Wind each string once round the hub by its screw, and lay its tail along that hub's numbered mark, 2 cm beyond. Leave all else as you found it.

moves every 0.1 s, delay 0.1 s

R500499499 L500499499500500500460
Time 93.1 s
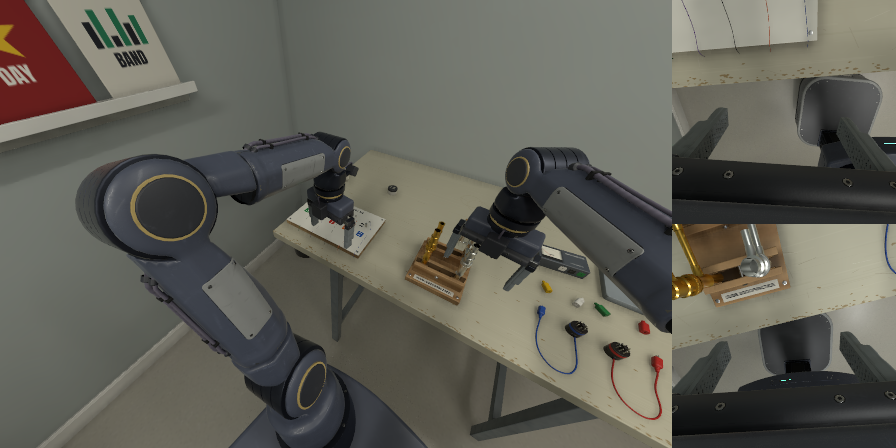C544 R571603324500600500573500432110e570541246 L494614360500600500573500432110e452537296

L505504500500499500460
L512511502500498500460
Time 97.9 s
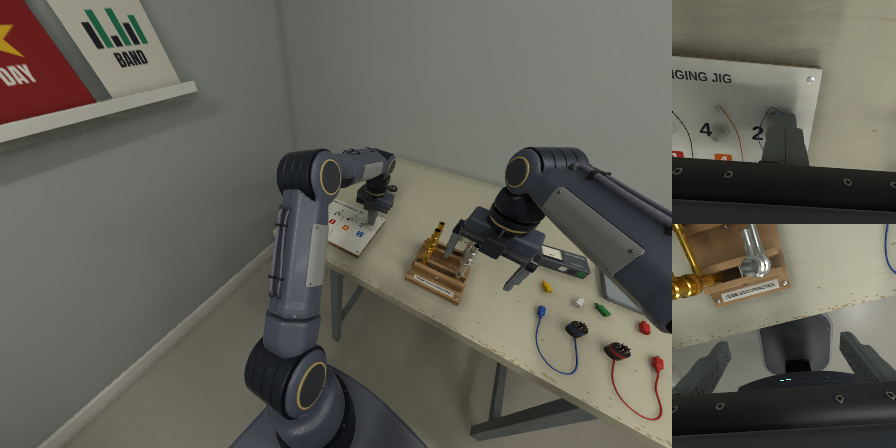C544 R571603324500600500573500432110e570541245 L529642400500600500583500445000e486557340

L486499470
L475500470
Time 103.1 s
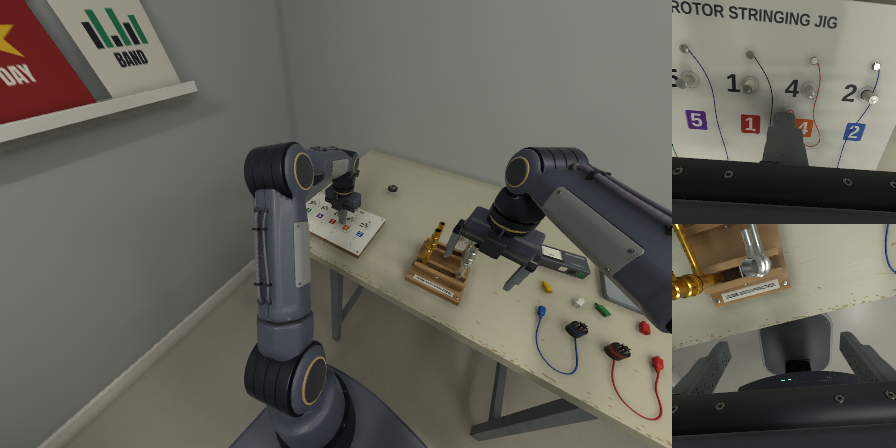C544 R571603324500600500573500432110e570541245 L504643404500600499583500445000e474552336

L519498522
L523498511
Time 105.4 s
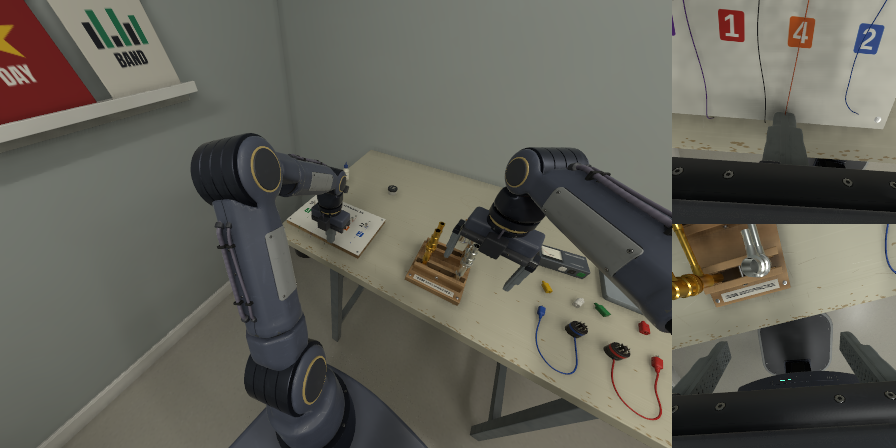C544 R571603324500600500573500432110e570541246 L493644381500600500583500445000e465543321

hold
L500499499
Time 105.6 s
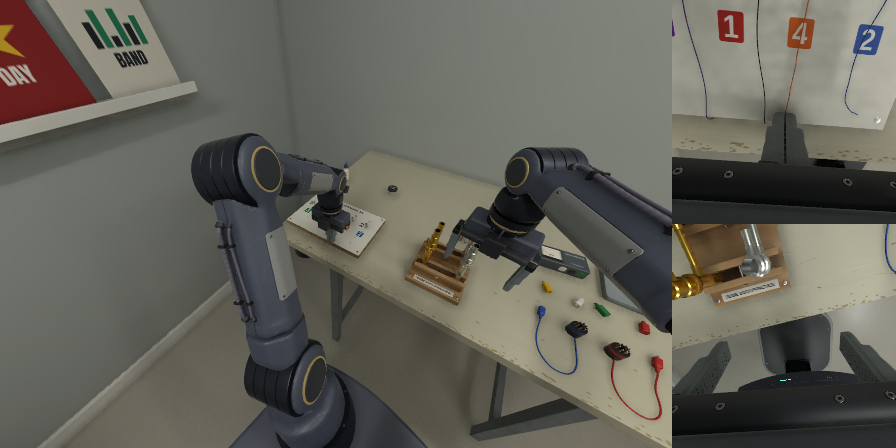C544 R571603324500600500573500432110e570541246 L494644381500600500583500445006e465543321

hold
L497496495
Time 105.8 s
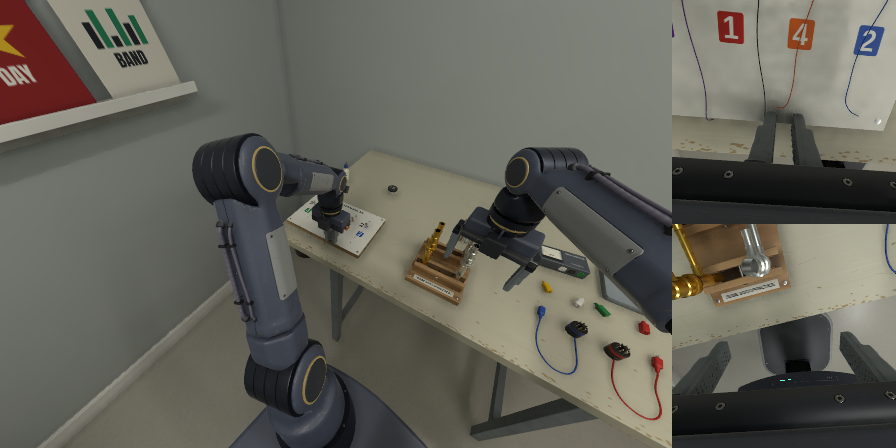C544 R571603324500600500573500432110e570541246 L494644381500600500583500445015e465543321

L492492491
L487492491
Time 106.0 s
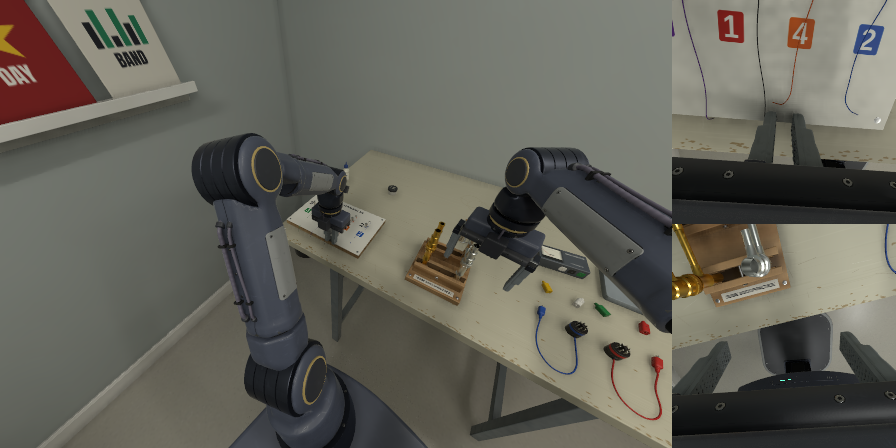C544 R571603324500600500573500432110e570541246 L493643380500600500583500445015e464542319

L482496496
L485505501
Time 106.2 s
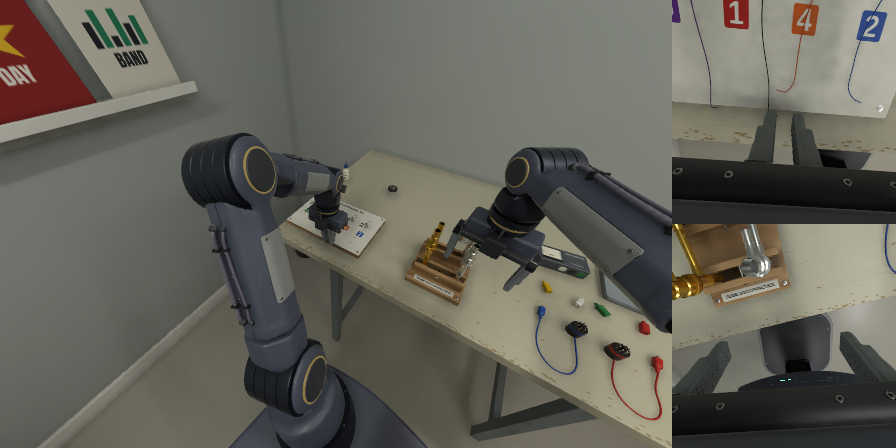C544 R571603324500600500573500432110e570541246 L491642379500600500583500445015e463542318

L491512502
L498515500
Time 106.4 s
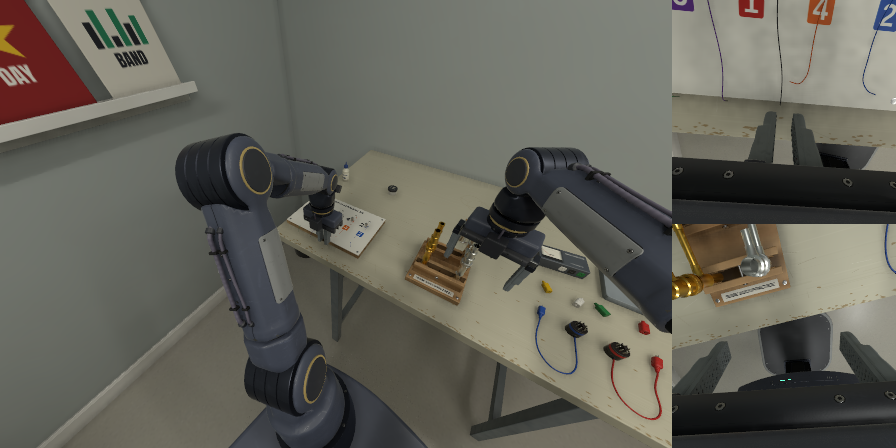C544 R571603324500600500573500432110e570541246 L487643379500600500583500445015e462542318

L500513499
L500508499
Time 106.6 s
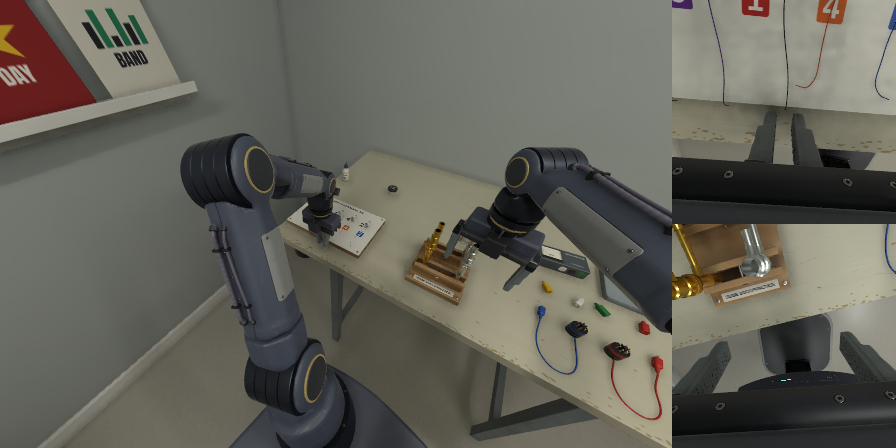C544 R571603324500600500573500432110e570541246 L487647380500600500583500445015e463543320

hold
hold
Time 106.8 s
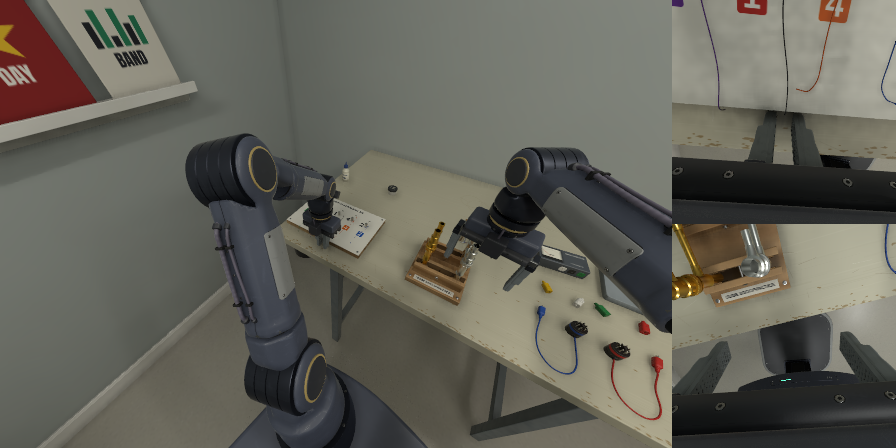C544 R571603324500600500573500432110e570541246 L487648380500600500583500445015e463543321

L500499499500500500497
L500499499500500500496
hold
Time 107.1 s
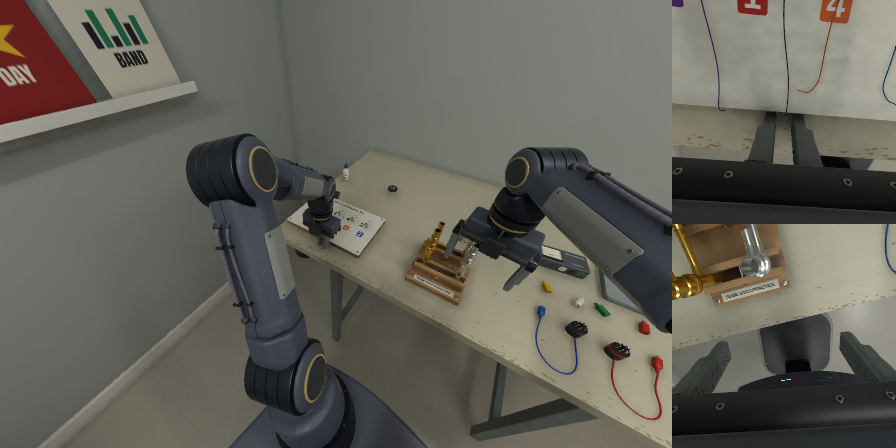C544 R571603324500600500573500432110e570541246 L487648380500600500583500445015e463543321

L500499498500500500497
hold
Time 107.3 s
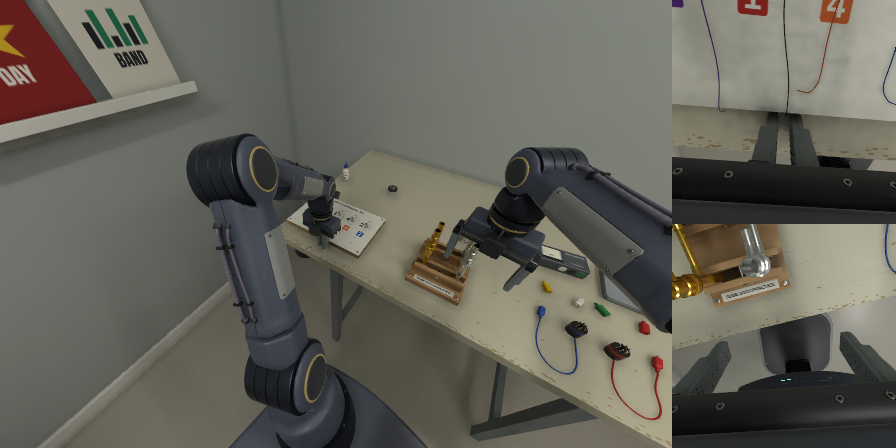C544 R571603324500600500573500432110e570541246 L487648380500600500583500445006e463543321

L500499499500500500497
L500499499
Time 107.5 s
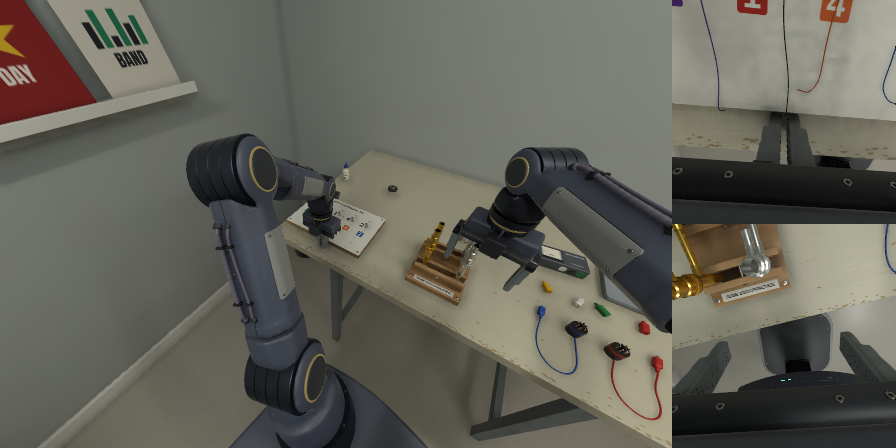C544 R571603324500600500573500432110e570541246 L487648380500600500583500445006e463543321

hold
hold
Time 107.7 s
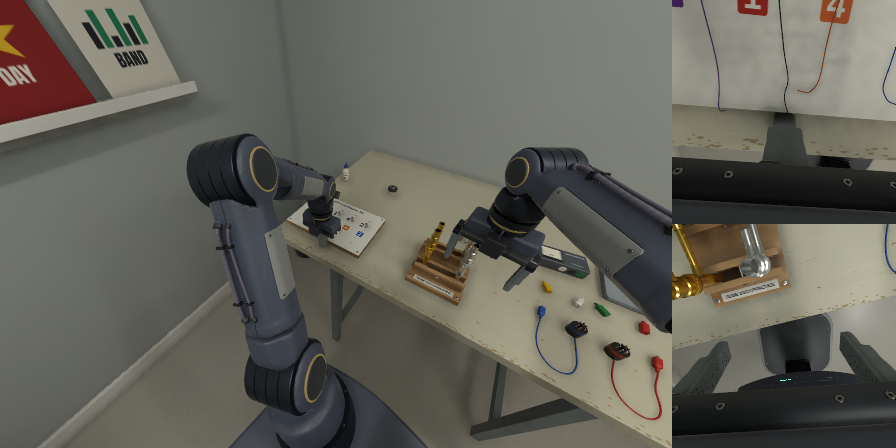C544 R571603324500600500573500432110e570541246 L487648380500600500583500445000e463543321

L500493499
L501483500
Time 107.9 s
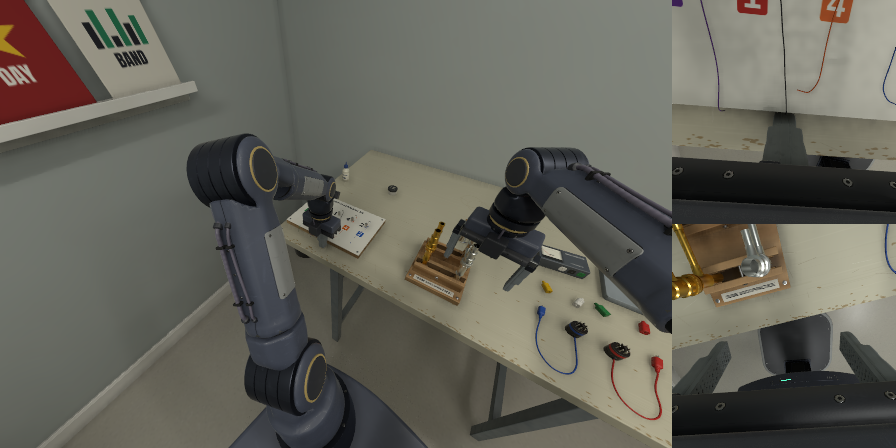C544 R571603324500600500573500432110e570541246 L487648380500600500583500445000e463543321

L504481507
L507488518
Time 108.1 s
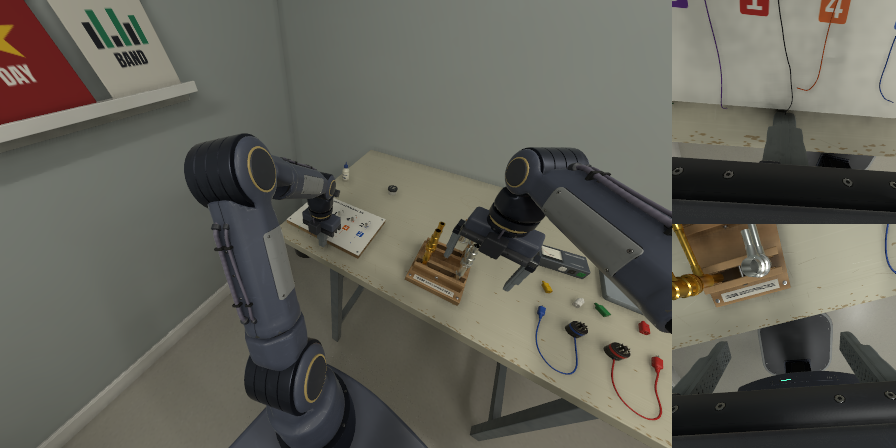C544 R571603324500600500573500432110e570541246 L487646380500600500583500445000e463543320

L508496533
L507499547
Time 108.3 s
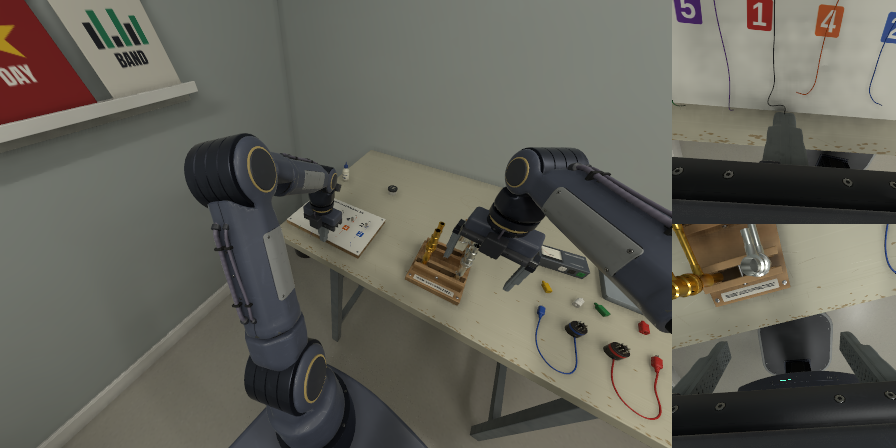C544 R571603324500600500573500432110e570541246 L488643384500600500583500445000e464543321

L506500554
L505500555
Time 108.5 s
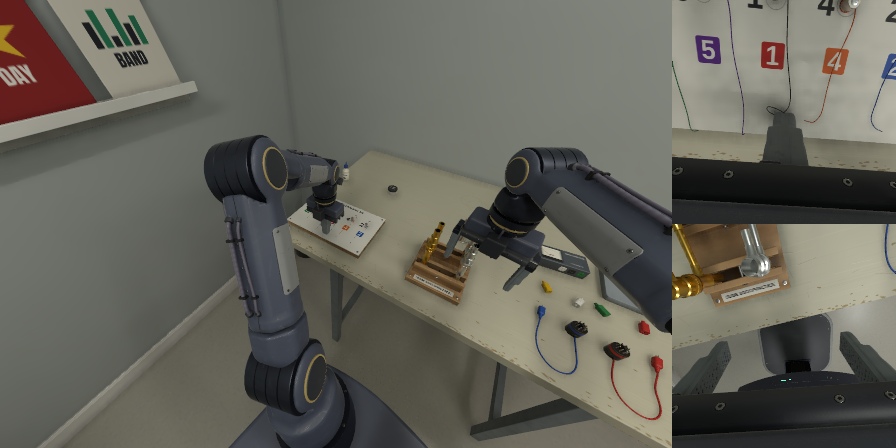C544 R571603324500600500573500432110e570541246 L490643393500600499583500445000e467547328

L508499550
L511499540
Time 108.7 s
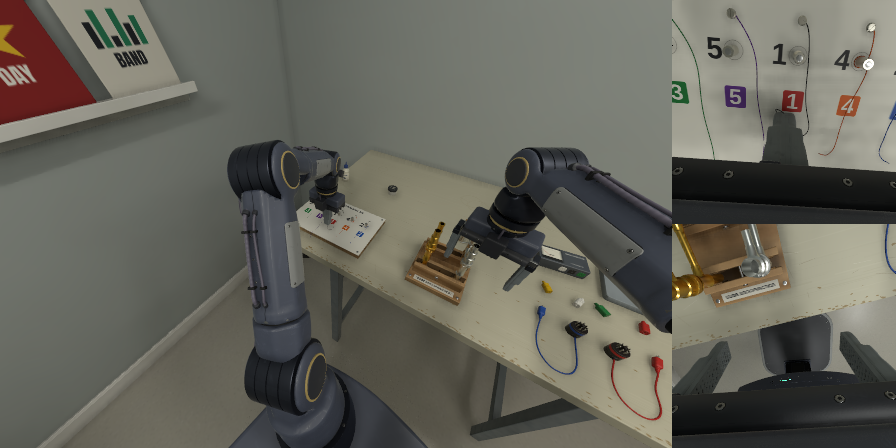C544 R571603324500600500573500432110e570541245 L491643407500600499583499445000e472556339

L515499530
L519498522
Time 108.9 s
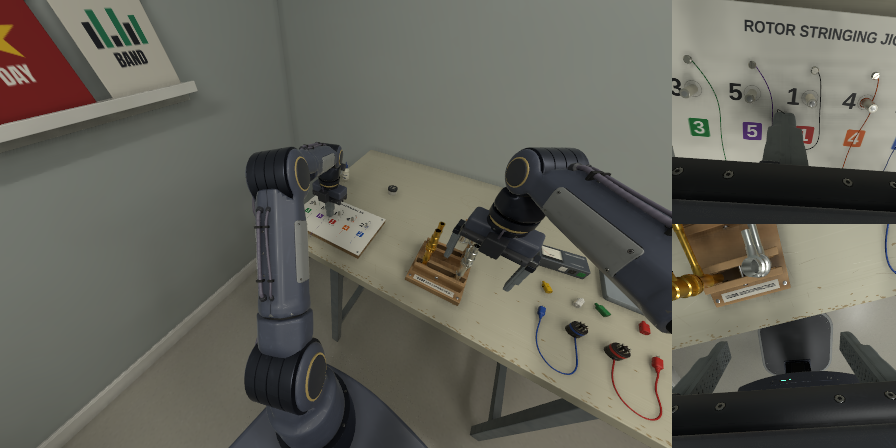C544 R571603324500600500573500432110e570541245 L493643415500600499583500445000e475561344

L523498512
L525498501
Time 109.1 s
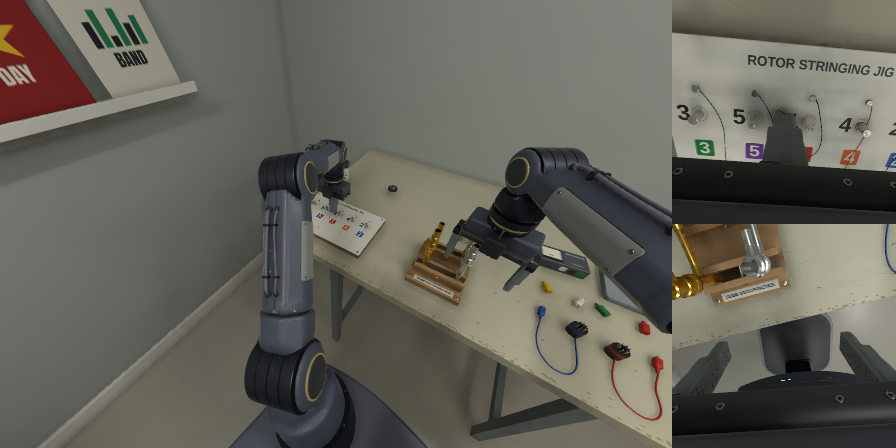C544 R571603324500600500573500432110e570541245 L496643418500600499583500445000e476562346

L523499490
L519499482
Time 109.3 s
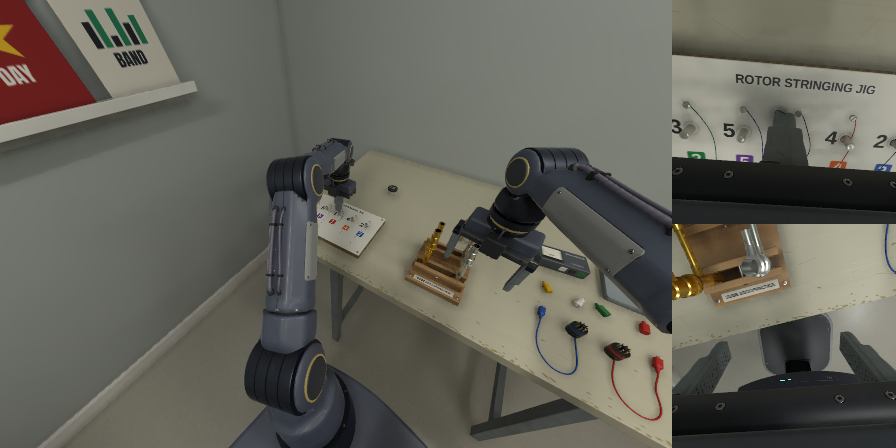C544 R571603324500600500573500432110e570541245 L501643419500600499583500445000e479564347

L510499477
L499499473
